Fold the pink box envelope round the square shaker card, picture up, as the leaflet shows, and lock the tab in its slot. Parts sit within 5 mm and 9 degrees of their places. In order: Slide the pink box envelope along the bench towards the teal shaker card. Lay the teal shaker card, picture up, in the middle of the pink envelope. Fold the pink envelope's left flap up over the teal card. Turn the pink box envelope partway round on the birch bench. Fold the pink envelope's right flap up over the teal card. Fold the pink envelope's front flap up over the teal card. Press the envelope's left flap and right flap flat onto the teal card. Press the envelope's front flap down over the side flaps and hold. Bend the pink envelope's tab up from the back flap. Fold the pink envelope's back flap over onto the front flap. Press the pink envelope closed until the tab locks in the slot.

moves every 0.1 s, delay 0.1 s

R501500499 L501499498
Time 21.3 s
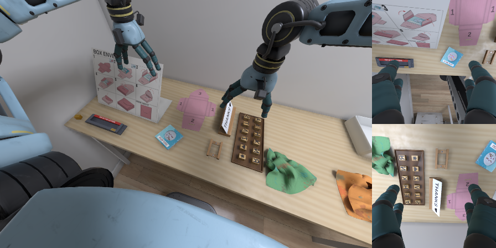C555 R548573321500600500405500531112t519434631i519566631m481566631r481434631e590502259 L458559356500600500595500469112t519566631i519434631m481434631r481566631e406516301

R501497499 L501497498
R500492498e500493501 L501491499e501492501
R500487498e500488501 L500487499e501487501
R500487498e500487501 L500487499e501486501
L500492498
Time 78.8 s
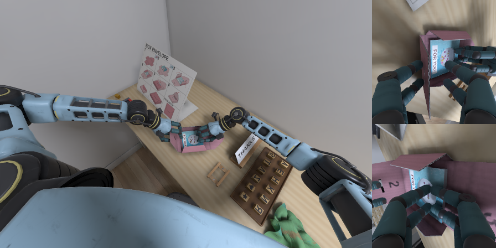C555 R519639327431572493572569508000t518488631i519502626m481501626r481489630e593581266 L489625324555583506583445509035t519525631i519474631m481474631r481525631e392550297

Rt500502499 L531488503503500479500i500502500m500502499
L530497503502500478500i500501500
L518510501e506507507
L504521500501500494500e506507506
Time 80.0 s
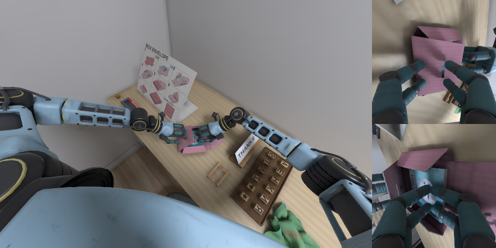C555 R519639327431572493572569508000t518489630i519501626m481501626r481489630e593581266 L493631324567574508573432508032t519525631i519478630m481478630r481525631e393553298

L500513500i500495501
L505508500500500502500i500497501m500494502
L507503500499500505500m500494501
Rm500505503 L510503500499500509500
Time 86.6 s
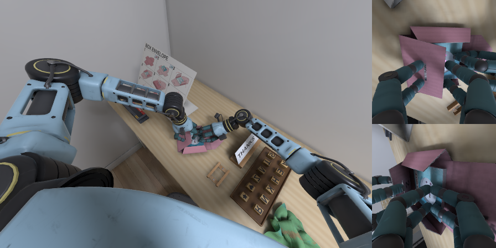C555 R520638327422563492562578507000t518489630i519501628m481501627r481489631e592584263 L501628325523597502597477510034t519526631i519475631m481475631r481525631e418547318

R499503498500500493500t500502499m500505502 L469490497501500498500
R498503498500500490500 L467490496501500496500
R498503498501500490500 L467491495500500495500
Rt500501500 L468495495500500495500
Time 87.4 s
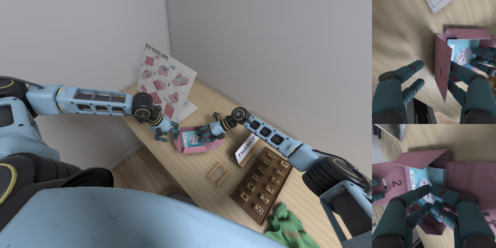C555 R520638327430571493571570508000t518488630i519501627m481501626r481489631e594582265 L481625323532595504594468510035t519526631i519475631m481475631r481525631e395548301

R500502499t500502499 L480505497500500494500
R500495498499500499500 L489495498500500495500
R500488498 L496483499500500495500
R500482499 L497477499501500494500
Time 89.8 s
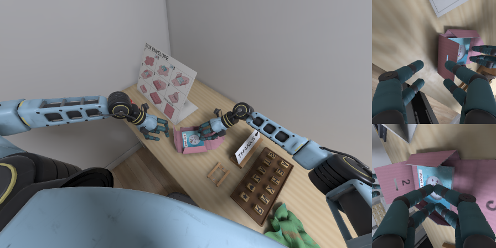C555 R520632327432573494573568503005t518488633i519509632m481511632r481492632e596578265 L473618321545589505588454509035t519526631i519475631m481475631r481526631e384549283

R499496498493521491500t500463494m500540495
R499497497493521491500i500524494e506485504
R499499497492521491500i500520494m500511496r500492497 L501500499
R498499498492521491500i500518493m500505498
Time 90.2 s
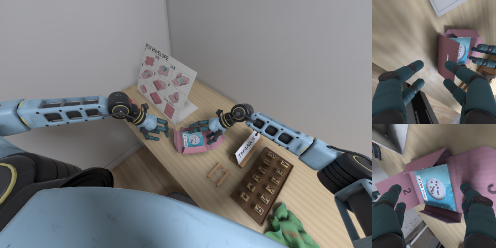C555 R520630327440580504578559480104t518435632i519555635m481563632r481436632e599574265 L473618321546589505588454509035t519526631i519475631m481475631r481526631e384549283

R497498498492521491500t501500500i500516493m500501499r500500499
R496498498492521491500t500501500i500512494m500499500
R496497498493521491500i500501499
R496498498493521491500i500495502
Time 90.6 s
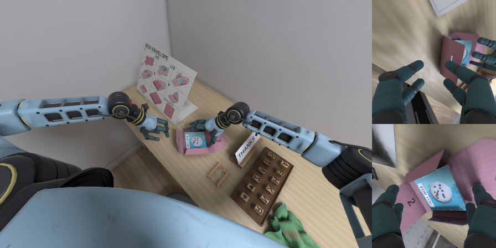C555 R519630326451587509576548456112t519434631i519573628m481567631r481434631e599570267 L473618321545589505588454509035t519526631i519475631m481475631r481526631e383549283

R495497498493521491500i500493503
R495498498492521491500t500499500
R495499498492521491500
R496500498493521491500i500498501
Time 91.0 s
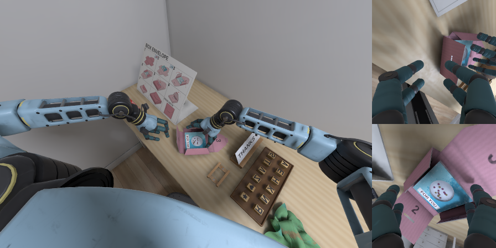C555 R517629326463592512567535435112t518434631i519568630m481566631r481435631e596567271 L473618321545589505588454509035t519526631i519475631m481475631r481526631e383549283

R496500498493521490500
R495500499493521490500
R495500499493521491500
R496501499493521491500
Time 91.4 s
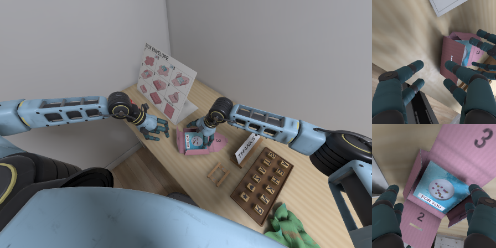C555 R516630326477597511551522417112t518434631i519566631m481566631r481434631e590565275 L473618321545589505588454509035t519526631i519475631m481475631r481526631e384549283

R497501499493521491500
R498501499492521490500
R498502499492521490500
R498502499493521491500
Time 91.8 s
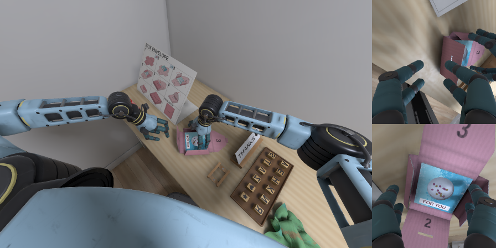C555 R515630326489599507531510405112t518434631i519566631m481566631r481434631e583564279 L473618321545589505588454509035t519526631i519475631m481475631r481526631e384549283

R499504499495516493500
R500507499497510496500
R500510499
R500511499
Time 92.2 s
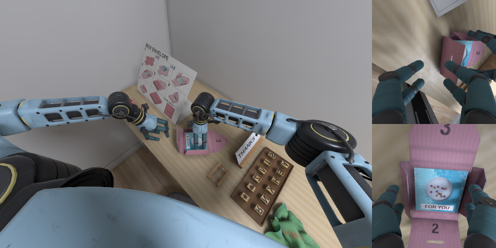C555 R515632326499600501512501401112t518434631i519566631m481566631r481434631e577564281 L473618321545589505588454509035t519526631i519475631m481475631r481526631e384549283

R500509499
R501507499
hold
R501502498r500500501
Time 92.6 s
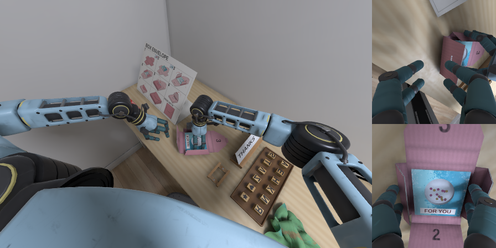C555 R514635326499600500511500401112t518434631i519566631m481566631r481434630e575566281 L473618321545589505588454509035t519526631i519475631m481475631r481526631e384549283

hold
R500501498
R500501499t500501500
R500502499r500502501
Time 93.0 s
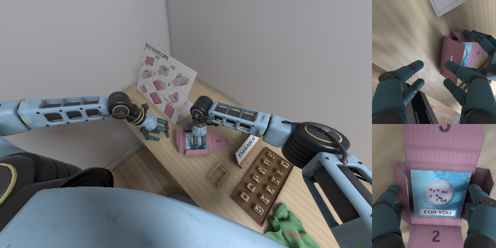C555 R514636326499600501511501401112t518433631i519566631m481566631r481432631e576566281 L473618321545589505588454509035t519526631i519475631m481475631r481526631e384549283

R501502499r500503501
R501502499
R501503499
R501504498r500503501
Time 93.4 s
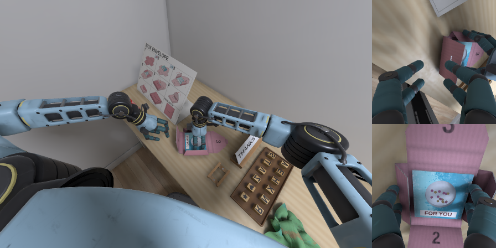C555 R514636326499600501511501401112t518434631i519566631m481566631r481432631e575566281 L473618321545589505588454509035t519526631i519475631m481475631r481526631e384549283

R501504498r500503501
R500504499r500503501
R500503499
hold
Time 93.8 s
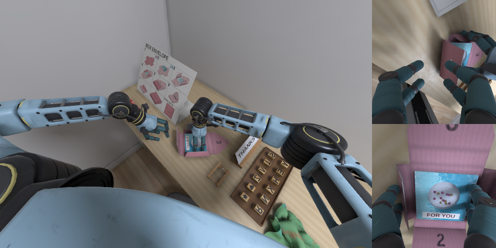C555 R514638326499600501511501401112t518434631i519566631m481566631r481434631e575567281 L473618321545589505588454509035t519526631i519475631m481475631r481526631e384549283

hold
hold
Rm500499501
Ri500499501r500503501
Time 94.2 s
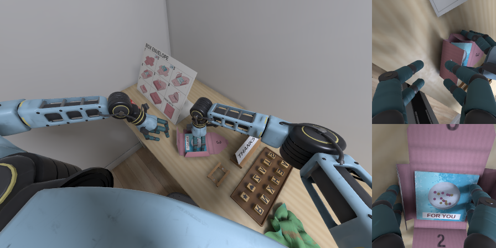C555 R514638326499600500511500401112t518434631i519567631m481567631r481433631e575567281 L473618321545589505588454509035t519526631i519475631m481475631r481526631e384549283

R501496499
R501489500r500504502
R502481499500500502500
R505474498500502506500r500501500
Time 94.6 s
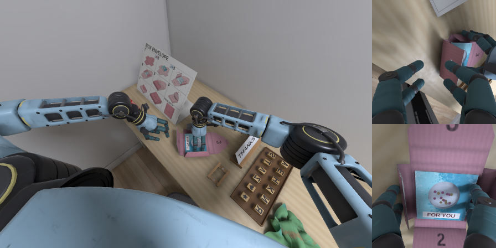C555 R515637326499600500511500401112t518434631i519566631m481566631r481435631e575566281 L473618321545589505588454509035t519526631i519475631m481475631r481526631e384549283

R510474493500503510500r500498499
R514476489499504512500
R516484486499504513500
R514490486499503512500
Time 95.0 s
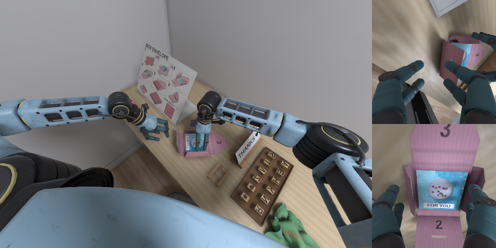C555 R517629324490600500508501400112t518434631i519566632m481566631r481435631e583564279 L473618321546589505588454509035t519526631i519475631m481475631r481526631e384549283

R510495489499502509500
hold
hold
hold
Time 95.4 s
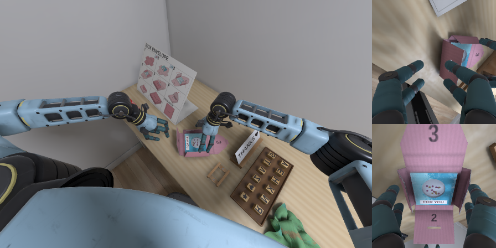C555 R520626321479598500505501400112t518434631i519566632m481566631r481435631e592565274 L473618321545589505588454509035t519526631i519475631m481475631r481526631e383549283

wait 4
R501500499
hold
hold
Rt500499500i500501499m500501499r500499499
Rt500493497i500508496m500508496r500492496
Rt500483491i500518491m500518491r500482491
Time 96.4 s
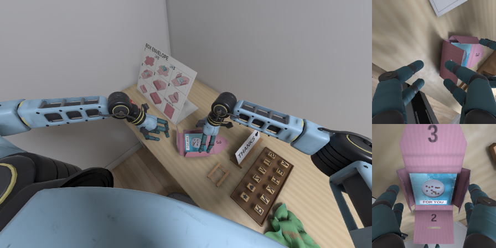C555 R520626321479598499505500400112t518434631i519566631m481566631r481434631e592565274 L473618321545589505588454509035t519526631i519475631m481475631r481526631e384549283

Rt500476485i500524485m500524485r500476485
Rt500479485i500521485m500521485r500478485
Ri500513489
Rm500507494
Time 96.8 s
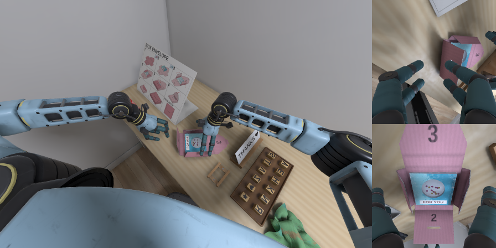C555 R520626321479598499505500400112t518410617i519588619m481588619r481412619e592565274 L473618321545589505588454509035t519526631i519475631m481475631r481526631e384549283

Ri500503497
hold
Rt500508507i500495504m500495504r500503503
Ri500495504m500495504r500505504
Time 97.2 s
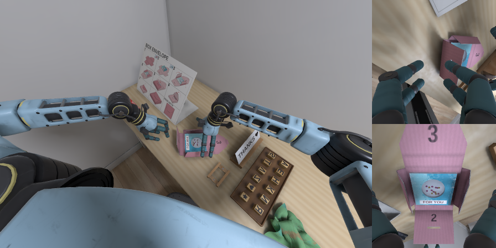C555 R520626321479598499505500400112t518406613i519594613m481594613r481405613e592565274 L473618321545589505588454509035t519526631i519475631m481475631r481526631e384549283

Rt500508506i500495504m500495504r500505504
Rt500509506i500495504m500495504r500505504
Rt500509506i500495504m500495504r500505504
Rt500509506i500495504m500495504r500505504
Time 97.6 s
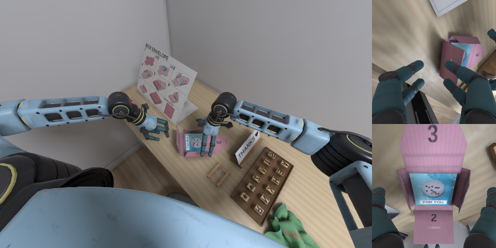C555 R520626321479598499505500400112t518418622i519588618m481588618r481411618e592565274 L473618321545589505588454509035t519526631i519475631m481475631r481526631e384549283

Rt500509505i500495504m500495504r500505504
Rt500509505i500495504m500495504r500505504
Rt500509504i500495503m500495503r500505503
Rt500510504i500495503m500495503r500505503
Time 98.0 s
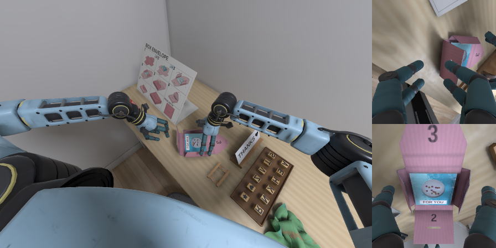C555 R520626321479598499505500400112t518429629i519582623m481582623r481417622e592565274 L473618321545589505588454509035t519526631i519475631m481475631r481526631e384549283

Rt500510503i500495503m500495503r500505503
Rt500510503i500495503m500495503r500505503
Rt500510503i500494503m500495503r500505503
Rt500510502i500495503r500506503
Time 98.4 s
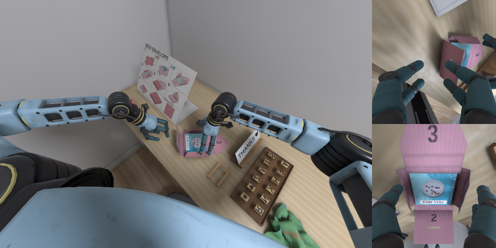C555 R520626321479598499505500400112t518441633i519576626m481577626r481423626e592565274 L473618321545589505588454509035t519526631i519475631m481475631r481526631e384549283

Rt500510502i500496502r500506503
R499500500500500498500t500510502i500497502r500506503
R498499501501501496500t500510501i500498501m500499500r500506503
R496499502502501495500t500510500r500506502
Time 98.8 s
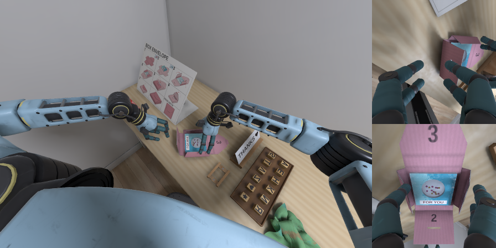C555 R520626321480598499505500400102t519454636i519572629m481574628r481429629e592565274 L473618321545589505588454509035t519526631i519475631m481475631r481526631e383549283

R496500503502501494500t500510500m500499500r500506502
R495500503502500494500t500510500m500498501r500506502
R495500503501500494500t500510500m500497501r500506502
R495499503501500494500t500510499r500506502
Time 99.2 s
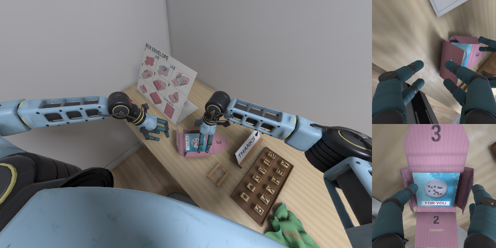C555 R519626322487599501504502400088t519466636i519571629m481572628r481436632e588564277 L473618321545589505588454509035t519526631i519475631m481475631r481526631e384549283

R496499503502501494500t500510499m500498501r500506502
R495499503502500494500t500510499m500497501r500506502
R496500503502500494500t500510498r500506502
R495500503501500494500t500510498r500506502
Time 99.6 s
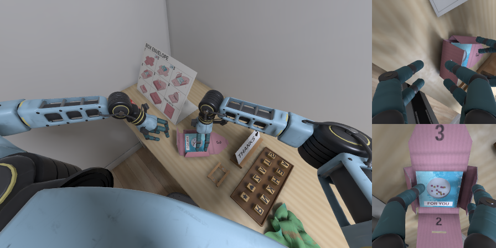C555 R517626324494600503504503400076t519479635i519571629m481569629r481443634e584563279 L473618321545589505588454509035t519526631i519475631m481475631r481526631e384549283

R495500503502501494500t500509497m500498500r500506501
Rt500508497m500498500r500506501
Rm500498501r500506501
Rm500497501r500506501
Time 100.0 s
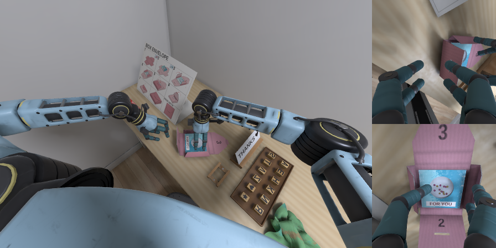C555 R516626325500600504503505400065t519490631i519571629m481566630r481449636e580562281 L473618321545589505588454509035t519526631i519475631m481475631r481526631e384549283

R501499499t500501500r500506501
Rr500506501
Rm500498500r500506500
Rr500506501
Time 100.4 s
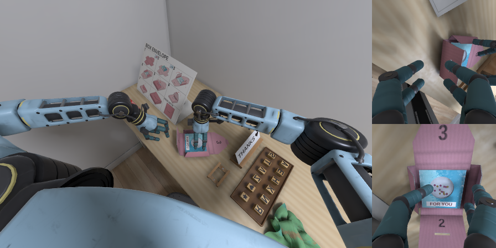C555 R516626325500600505503505400063t519492631i519571629m481564631r481456637e579562281 L473618321545589505588454509035t519526631i519475631m481475631r481526631e384549283

R500498499502500500500m500498500r500506500
Rm500498500r500506500
R501499499502500500500m500498500r500506500
R501500499r500506500
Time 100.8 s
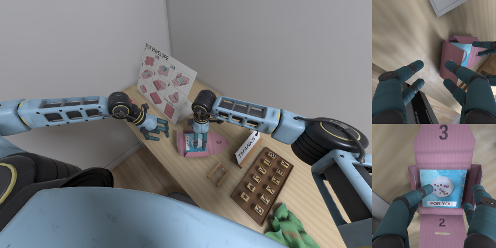C555 R515626325500600506503506400063t519492631i519571629m481562631r481463637e580561281 L473618321545589505588454509035t519526631i519475631m481475631r481526631e384549283

Rr500506500
R500501500r500506500
Rr500506500
R500501500r500506499
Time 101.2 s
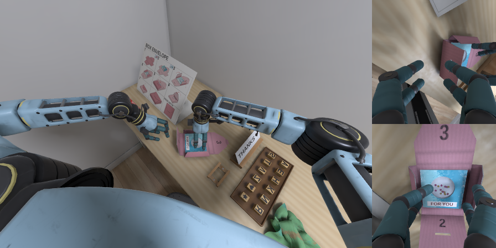C555 R515626326500600507503507400063t519492631i519571629m481560631r481469637e580562281 L473618321545589505588454509035t519526631i519475631m481475631r481526631e384549283

R501501500r500506499
R501502500r500506499
R501504500r500506499
R500507500r500506499
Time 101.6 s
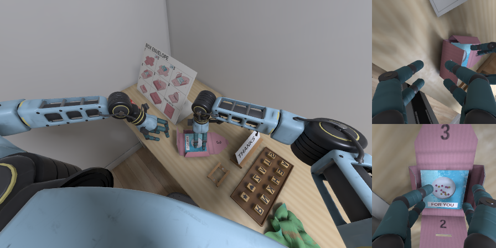C555 R516627326500600507503507400063t519492631i519571629m481560631r481476636e579562281 L473618321545589505588454509035t519526631i519475631m481475631r481526631e384549283

R500511500r500506499
R500515499r500506499
R501516499r500506499
R501516499r500506498
